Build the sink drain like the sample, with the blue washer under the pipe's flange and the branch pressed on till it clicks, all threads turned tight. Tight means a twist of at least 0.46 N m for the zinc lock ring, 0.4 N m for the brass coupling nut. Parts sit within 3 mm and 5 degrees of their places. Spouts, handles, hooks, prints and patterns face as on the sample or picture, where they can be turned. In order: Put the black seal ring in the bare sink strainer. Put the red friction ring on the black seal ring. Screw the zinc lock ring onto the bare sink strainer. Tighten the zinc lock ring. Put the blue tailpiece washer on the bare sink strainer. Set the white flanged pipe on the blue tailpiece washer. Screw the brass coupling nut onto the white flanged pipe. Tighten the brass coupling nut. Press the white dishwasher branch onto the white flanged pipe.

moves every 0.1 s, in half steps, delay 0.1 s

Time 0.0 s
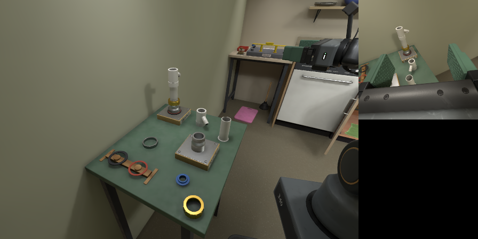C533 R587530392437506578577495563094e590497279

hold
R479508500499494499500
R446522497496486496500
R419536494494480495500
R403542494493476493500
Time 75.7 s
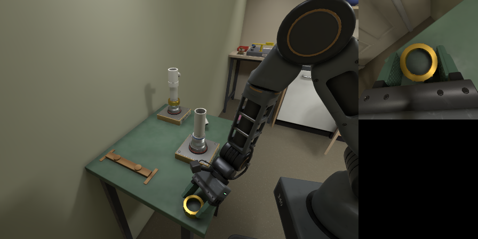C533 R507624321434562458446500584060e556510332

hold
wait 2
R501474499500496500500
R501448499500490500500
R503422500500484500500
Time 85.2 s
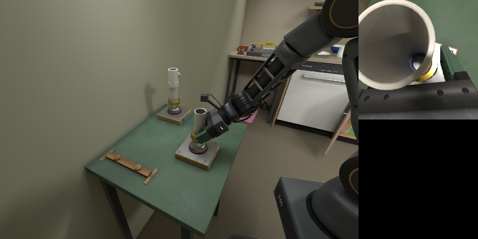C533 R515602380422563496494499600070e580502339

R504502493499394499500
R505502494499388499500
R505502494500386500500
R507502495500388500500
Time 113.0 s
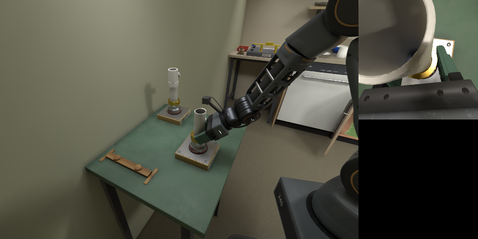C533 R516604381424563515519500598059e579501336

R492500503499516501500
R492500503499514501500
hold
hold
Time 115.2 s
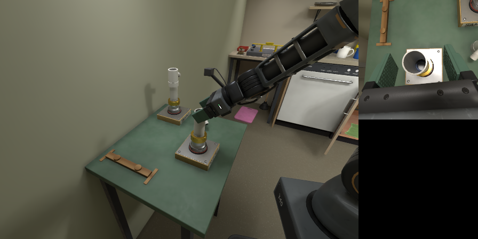C533 R516577383427562529537500593081e592493316

R518488597499526499500
R520518604500524500500
R520536604500522500500
R521542602499522499500
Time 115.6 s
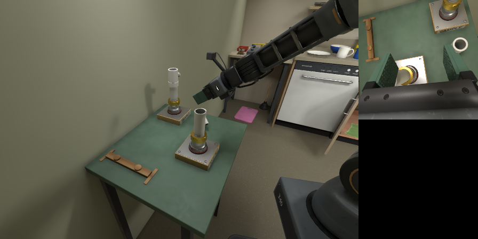C533 R520572402434563541553500584076e590494322

R521552597499522499500
R520560591500522500500
R517574574500520500500
R513584555501518499500
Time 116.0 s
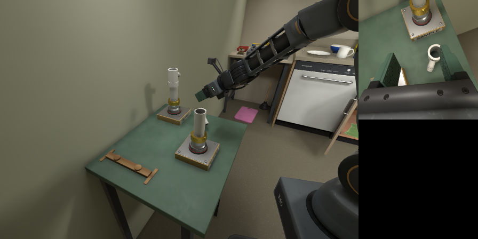C533 R524583424442564551566501575070e584500338

R509576529501512499500
R503556511500508500500
R501528501
hold
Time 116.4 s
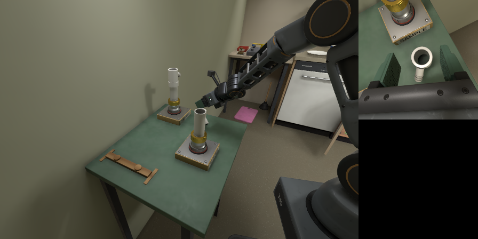C533 R526597431447564556573501568070e579507348

hold
hold
R489508509500500500492
R483516519
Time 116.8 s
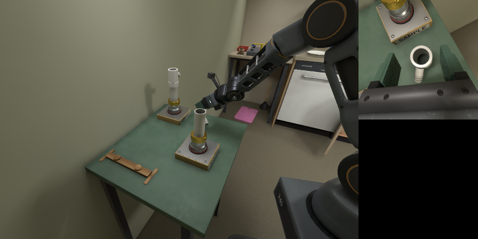C533 R526599431447564556573501568070e579508349

R481526521
R484530518
R491530510
R496528504
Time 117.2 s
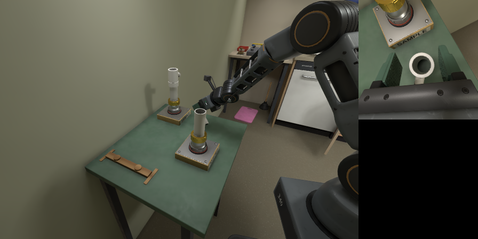C533 R523604435447564556573501568062e576512354

R500526500
R500522500501500499479
hold
R500500500500500500500
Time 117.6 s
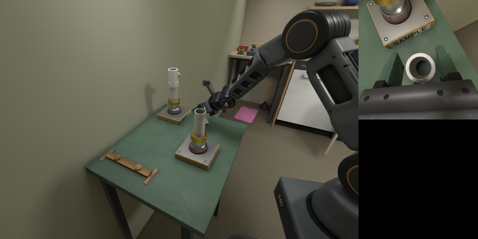C533 R522609436448564556573500568053e574516356

hold
hold
hold
R499478499500490500500
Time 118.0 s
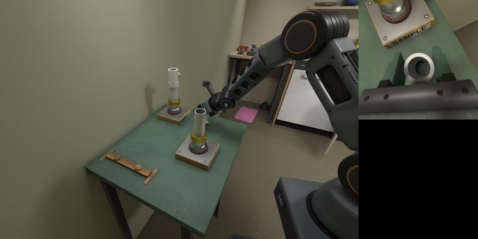C533 R522610436448564556573500568047e574516356

R497456497500480500500
R498440496500472500500
R497434494499464501500
R495428488499458501500
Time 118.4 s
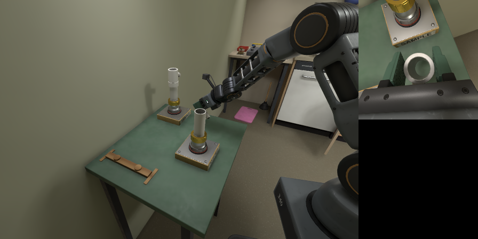C533 R521600435439564547561500579047e577512354

R493416478500448500500
R491414465500438500500
R493422454499434499500
R493432445499434499500
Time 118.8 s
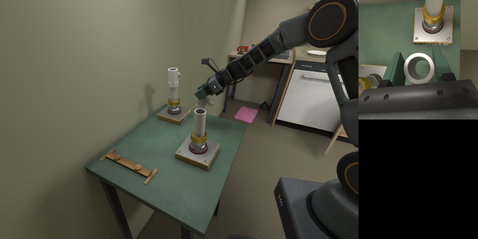C533 R520582429425564519525500597047e583508351

R491440435500434500500
R491446430500434500500
R489450426499434501500
R489454423499432501500
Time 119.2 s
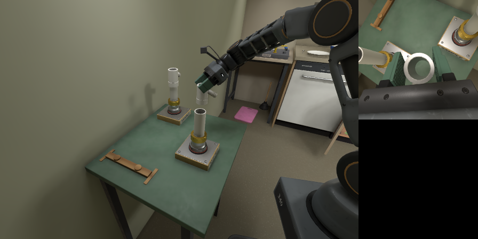C533 R519570416426565483478500598047e584507350

R490458424499432501500
R492458423499434501500
R492458423500434503500
R493458424500432503500
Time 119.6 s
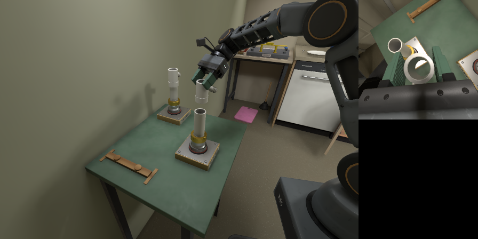C533 R517560399442565450435501576047e581508350

R495462425499434501500
R496470427499434501500
R495484428499434501500
R495504439499444501500
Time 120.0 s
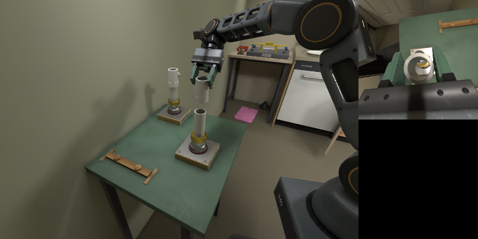C533 R517553383473565429407500537047e575508348

R495524463499466501500
R499530483497486500500
R501518496
R500506500500498500500
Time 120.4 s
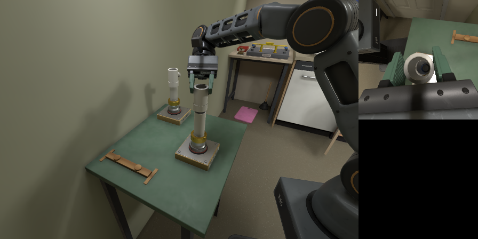C533 R516558376489564424401501515047e570510347

hold
hold
R500500500500500500490
R501504499
R500508497
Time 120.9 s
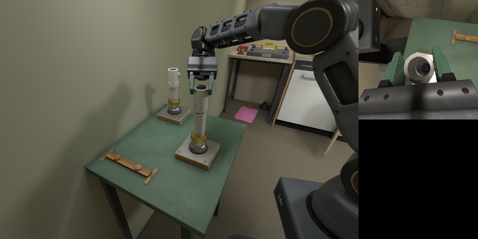C533 R516558376489564424401501515047e570510347

R500510497
R500510500
R500512500
R500512500
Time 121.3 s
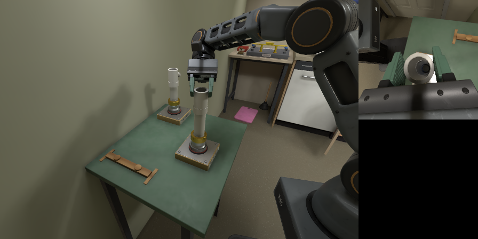C533 R516560376489564424401501515047e570510347

R500510500
R500510500
R500512500
R500512500
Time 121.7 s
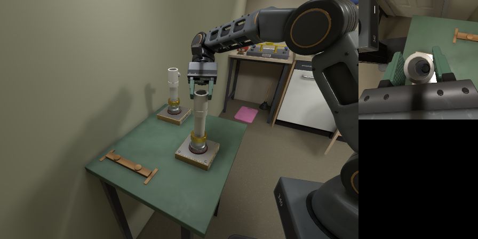C533 R516562376489564424401501515047e570511348

R500510500
R500510500
R500510500
R499512501
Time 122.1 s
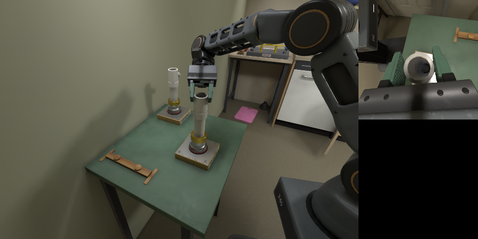C533 R516565376489564424401501515047e570511348

R499516501
R499518501
R499520501
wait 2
R497524500
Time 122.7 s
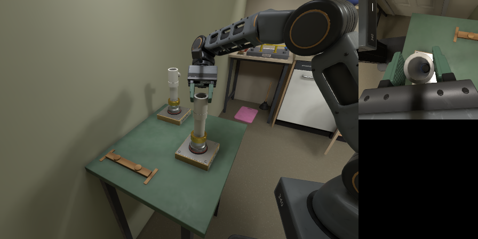C533 R516565376489565424401500515047e569511348

R497528500
R497530500
R497534500
hold
hold
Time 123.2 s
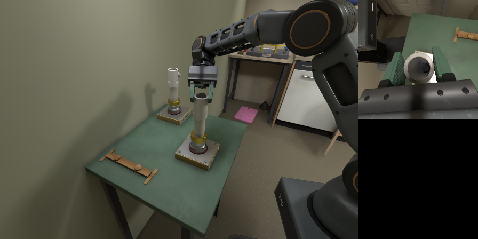C533 R517565376489565424401500514047e569511348

R497524500
R497516500
R497506500
R497498500
R499496501
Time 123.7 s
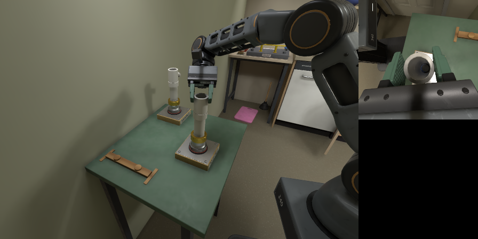C533 R517565376489565424401501515047e570511348

hold
hold
R499498501499500501510
R499498501500500500513
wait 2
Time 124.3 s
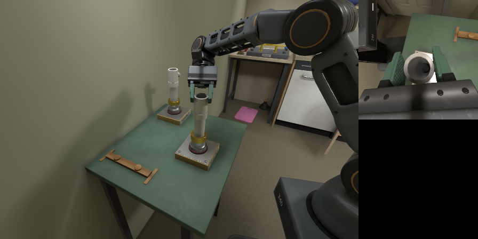C533 R516565376489565424401501515047e570511348

hold
hold
R500502500
R500498500500500500518
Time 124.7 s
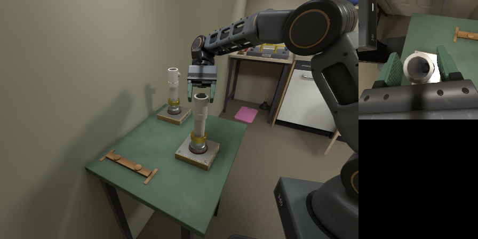C533 R516565376489565424401501514060e570511348

R500480500
R502458504
R502440518508500500500
R505432534518500498500
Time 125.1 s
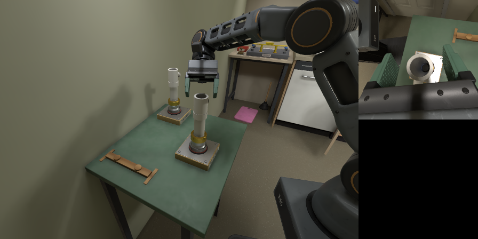C533 R516559377489565425401501514078e570510347

R505444537520500496500
R503464530514500496500
R501484517507500498500
hold
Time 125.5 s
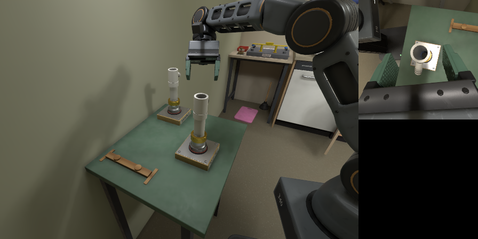C533 R517548384491574433401501515078e570510348

hold
R500500500
hold
hold
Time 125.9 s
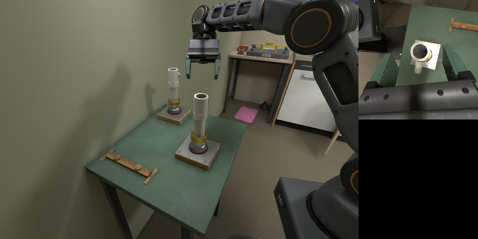C533 R517548384491574434401501515078e570511348

hold
hold
hold
hold
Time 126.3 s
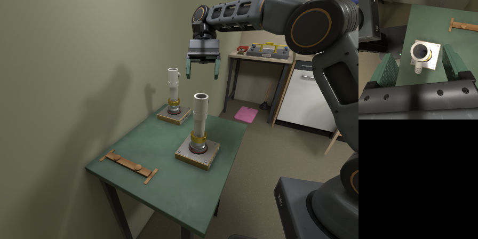C533 R517548384491574434401501515078e570511348

done
